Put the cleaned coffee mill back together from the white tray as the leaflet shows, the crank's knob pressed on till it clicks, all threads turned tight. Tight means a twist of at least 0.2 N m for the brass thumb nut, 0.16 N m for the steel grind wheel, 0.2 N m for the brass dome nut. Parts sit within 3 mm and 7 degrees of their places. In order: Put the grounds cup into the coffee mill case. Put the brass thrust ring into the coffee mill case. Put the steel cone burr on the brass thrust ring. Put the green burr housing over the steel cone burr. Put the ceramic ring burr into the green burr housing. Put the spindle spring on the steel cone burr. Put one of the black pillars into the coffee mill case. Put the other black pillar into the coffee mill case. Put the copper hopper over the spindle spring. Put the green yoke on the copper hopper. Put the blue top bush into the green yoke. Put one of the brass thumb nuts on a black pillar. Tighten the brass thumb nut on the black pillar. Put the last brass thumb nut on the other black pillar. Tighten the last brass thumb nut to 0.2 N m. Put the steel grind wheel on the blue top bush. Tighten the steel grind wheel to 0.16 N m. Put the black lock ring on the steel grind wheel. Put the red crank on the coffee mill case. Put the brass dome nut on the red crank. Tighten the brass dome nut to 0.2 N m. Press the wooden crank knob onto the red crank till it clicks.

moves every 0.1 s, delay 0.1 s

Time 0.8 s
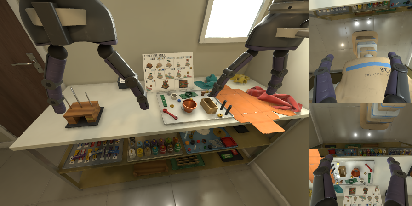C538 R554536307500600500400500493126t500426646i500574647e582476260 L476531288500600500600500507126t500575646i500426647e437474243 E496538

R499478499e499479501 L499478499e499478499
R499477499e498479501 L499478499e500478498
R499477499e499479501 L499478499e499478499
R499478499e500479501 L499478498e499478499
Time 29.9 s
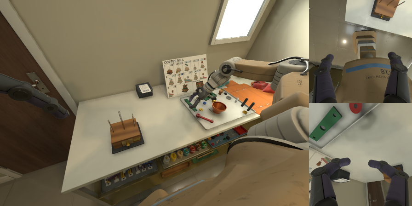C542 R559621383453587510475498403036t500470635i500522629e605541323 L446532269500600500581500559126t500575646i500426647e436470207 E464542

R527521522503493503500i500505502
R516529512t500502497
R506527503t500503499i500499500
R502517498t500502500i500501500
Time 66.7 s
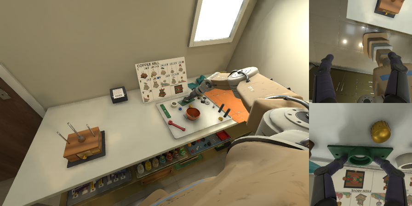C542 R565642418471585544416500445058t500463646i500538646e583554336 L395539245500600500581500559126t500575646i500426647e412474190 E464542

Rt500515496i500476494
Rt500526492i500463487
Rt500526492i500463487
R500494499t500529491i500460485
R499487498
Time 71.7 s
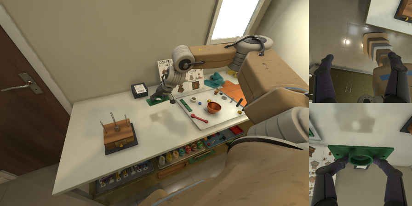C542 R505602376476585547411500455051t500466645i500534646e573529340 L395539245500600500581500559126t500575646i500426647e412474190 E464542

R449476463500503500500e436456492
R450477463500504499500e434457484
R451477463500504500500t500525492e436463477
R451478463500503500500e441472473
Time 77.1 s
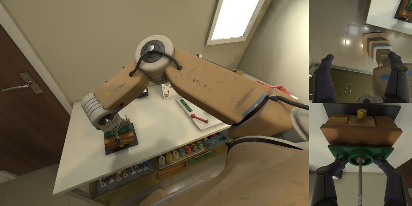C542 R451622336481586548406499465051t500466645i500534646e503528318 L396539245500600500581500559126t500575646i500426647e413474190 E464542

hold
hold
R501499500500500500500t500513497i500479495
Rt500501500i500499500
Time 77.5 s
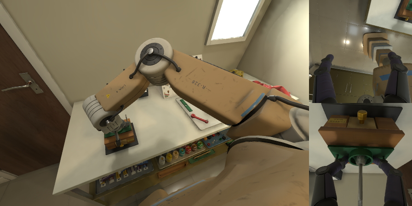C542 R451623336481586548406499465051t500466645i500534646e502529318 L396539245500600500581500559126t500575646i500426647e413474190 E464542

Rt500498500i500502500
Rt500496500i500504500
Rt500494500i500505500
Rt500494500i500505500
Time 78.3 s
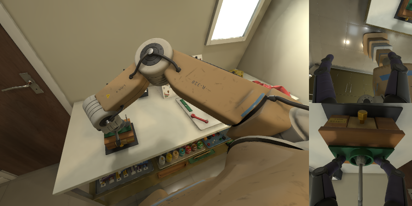C542 R451623336481586548407499465068t500456646i500541647e502529318 L395539245500600500581500559126t500575646i500426647e413474190 E464542

R514485483t500502500i500501500
R528485481500501500500i500499500
R541490492499502500500i500498500
R550497512499503499500
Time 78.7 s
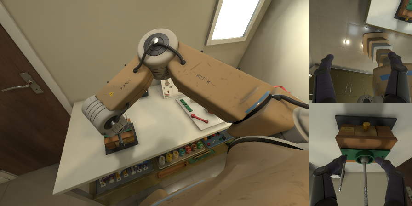C542 R458618330481585548406499465068t500458646i500543647e504524319 L396539245500600500581500559126t500575646i500426647e413474190 E464542

R556502526498504499500
R556503530498504499500
R556503530498503499500
R556503529499503499500e553499525
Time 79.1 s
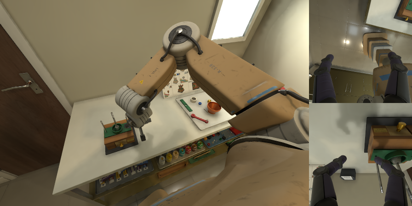C542 R480619340484587547405499470066t500458646i500541647e519522330 L395539245500600500581500559126t500575646i500426647e413474190 E464542

R556503529499504499500e559502522
R555502529498504499500e567511519
R556503531498504499500e576520515
R554503533499503499500e575520506
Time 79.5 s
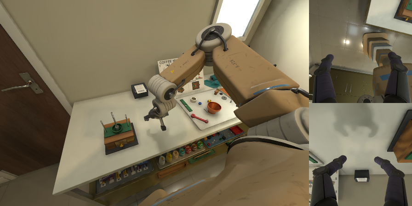C542 R503620353487588545403499474066t500458646i500541647e545524340 L395539245500600500581500559126t500575646i500426647e413474190 E464542

R552502534499503499500e574522497
R551502536499504499500
R551502538499504499500
R549502539499503500500
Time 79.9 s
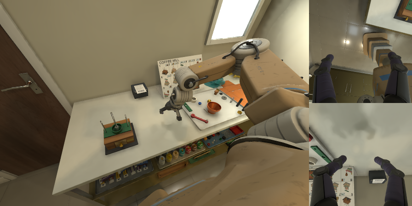C542 R525622368490589544402500479066t500458646i500541647e575532340 L395539245500600500581500559126t500575646i500426647e412474190 E464542

R546502539499502500500
R546502541500502500500
R545502543500503499500
R545502543500503499500
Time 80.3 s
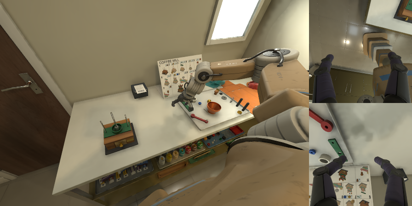C542 R544624385492590543401499483066t500458646i500541647e593537333 L395539245500600500581500559126t500575646i500426647e412474190 E464542

R543501542499502500500
R543501543499502500500
R543501543500503499500
R542501541500503499500
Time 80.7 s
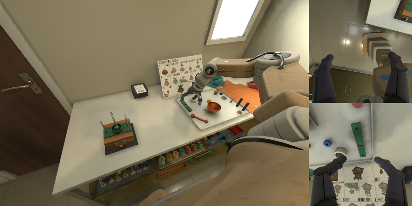C542 R563625404493591541401499486066t500458646i500541647e594539332 L395539245500600500581500559126t500575646i500426647e412474190 E464542

R537501537500502499500
R528500528500502499500
R517499518
R506498507
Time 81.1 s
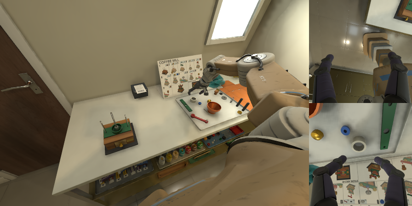C542 R578627418495592540401499490066t500458646i500541647e585542336 L395539245500600500581500559126t500575646i500426647e412474190 E464542

hold
R500498498
hold
R499504498t500503499i500495499
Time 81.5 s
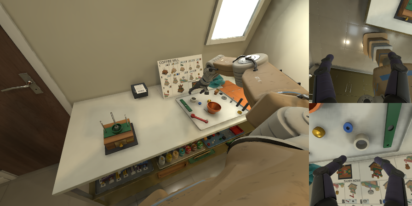C542 R579627419496591540401500490066t500458646i500541647e582543338 L395539245500600500581500559126t500575646i500426647e412474190 E464542

R499515497t500511499i500485498
R499523497t500505500i500493499
R499525498t500498500i500503500
R498521498
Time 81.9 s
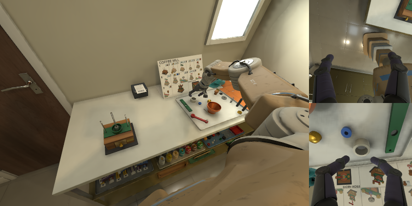C542 R578634419496592540401500490050t500465646i500532646e581547338 L395539245500600500581500559126t500575646i500426647e412474190 E464542

R499515497t500496500
R500508497
R500502498
R499499498
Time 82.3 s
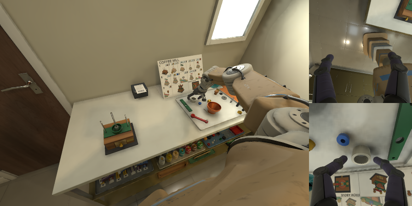C542 R578640419496591540401500490062t500460646i500539646e578552338 L395539245500600500581500559126t500575646i500426647e412474190 E464542

hold
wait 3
R498497497
R498496496
hold
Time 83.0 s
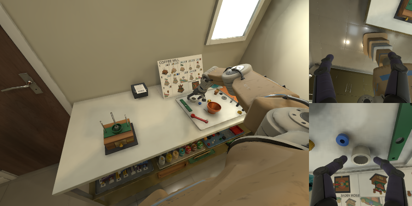C542 R578640418496591540401500490062t500460646i500539646e578552338 L395539245500600500581500559126t500575646i500426647e412474190 E464542

R500497498
hold
hold
Rt500512500i500488500
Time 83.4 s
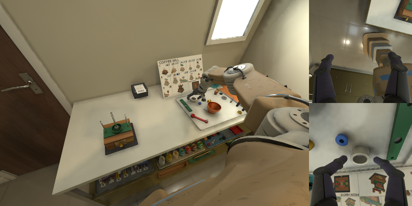C542 R578640418496591540401500490062t500460646i500539646e578552338 L395539245500600500581500559126t500575646i500426647e412474190 E464542

hold
Rt500504500i500496500
Rt500504499i500493499
Rt500511497i500481495
Rt500520494i500470490
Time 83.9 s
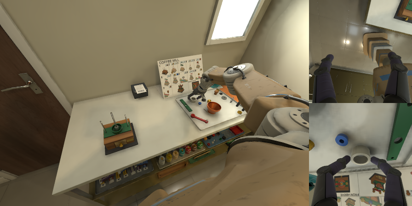C542 R578640418496591540401500490046t500468646i500531646e578552338 L395539245500600500581500559126t500575646i500426647e412474190 E464542

R500495498t500520494i500471490
R500491498t500524493i500469489
R497485496501499500500
R493479493501498500500
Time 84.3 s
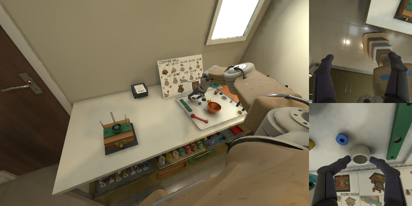C542 R578639418496591540401500490041t500470645i500528646e579551338 L395539245500600500581500559126t500575646i500426647e412474190 E464542

R483475487500494500500t500522493i500468488
R468475477499487500500
R456475470500483500500
R452476468500481500500e515484493
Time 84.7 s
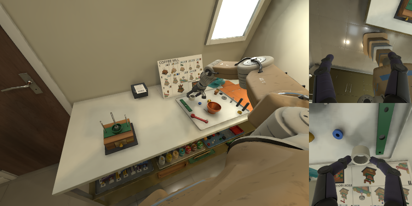C542 R570630413492591540402500480041t500471646i500529646e587543335 L395539245500600500581500559126t500575646i500426647e412474190 E464542

R450475467500480500500e509487495
R451476467499481501500e504489497
R451476467499481501500e499490500
R450476467499480500500e493488503
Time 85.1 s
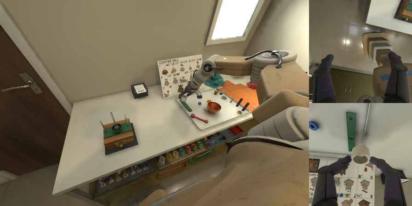C542 R550621401482591537411500455041t500471646i500529646e593538332 L395539245500600500581500559126t500575646i500426647e412474190 E464542

R450475467499480500500
R451476467499481500500
R450476467499480500500
R450476467499480500500
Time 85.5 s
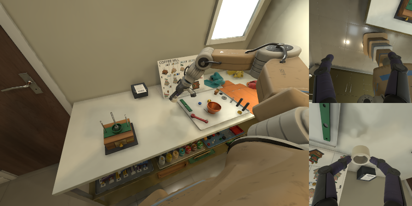C542 R530611387473591530426500432041t500471646i500529646e590533334 L395539245500600500581500559126t500575646i500426647e412474190 E464542

R451476468499482501500
R450475467500483501500
R451475467500483500500e469483508
R451475467500484500500e465481507
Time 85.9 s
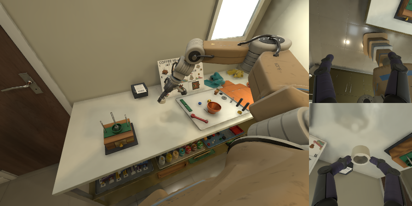C542 R509602374465591522447500415041t500471646i500529646e582528337 L395539245500600500581500559126t500575646i500426647e412474190 E464542

R451476468499484500500e463481505
R451476468499484500500
R450476468500484501500
R451476468500485501500
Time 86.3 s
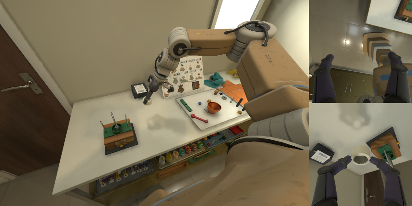C542 R488593361462592513468500405041t500471646i500529646e567520339 L395539245500600500581500559126t500575646i500426647e412474190 E464542

R450475467500484500500
R451475468500484500500
R451476468500484501500e455484489
R453478469500483501500e455485485
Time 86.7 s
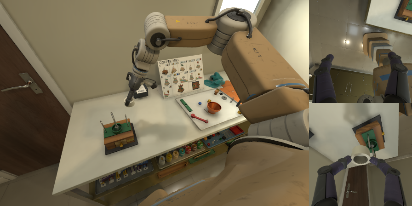C542 R467583348460592504490500401041t500471646i500529646e549514338 L395539245500600500581500559126t500575646i500426647e413474190 E464542

R462488474500486501500
R475505483
R488512491500498500500
R497508497
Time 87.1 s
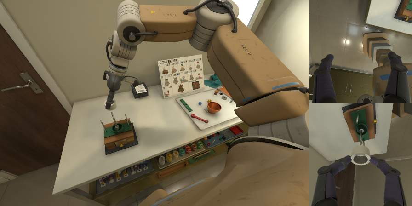C542 R452579338460591496508500400041t500471646i500529646e535511333 L396539245500600500581500559126t500575646i500426647e413474190 E464542

R502501499500500501500
hold
hold
hold
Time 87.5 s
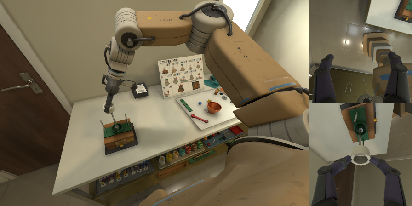C542 R450581337459591496509500400041t500471646i500529646e534512333 L396539245500600500581500559126t500575646i500426647e413474190 E464542

hold
R501499500
R502500501
hold
hold
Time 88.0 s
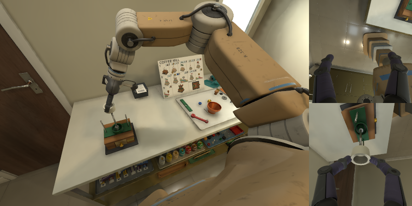C542 R451582337459591496509500400041t500471646i500529646e534512334 L396539245500600500581500559126t500575646i500426647e413474190 E464542

hold
R501510499
R501521499
R501527500
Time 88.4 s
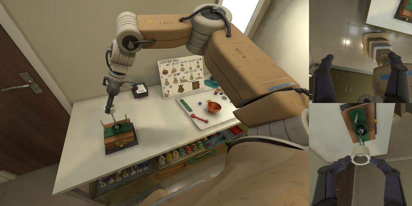C542 R451585337459591496509500400041t500471646i500529646e534513334 L396539245500600500581500559126t500575646i500426647e413474190 E464542

R501527500
R501526499500500500500
R502528499
R501527499
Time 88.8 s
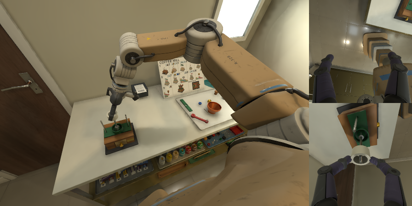C542 R451597337460591496509499400041t500471646i500529646e533520336 L396539245500600500581500559126t500575646i500426647e413474190 E464542

R501527500
R501526500
R501525499
R501516499e496507500
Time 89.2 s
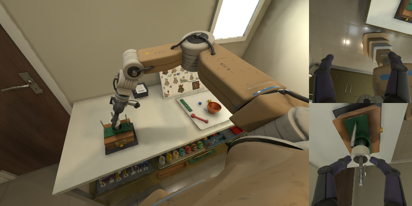C542 R451609337460591496509499400041t500471646i500529646e532527338 L396539245500600500581500559126t500575646i500426647e413474190 E464542

R501505499e497500499
Re498499499
hold
hold
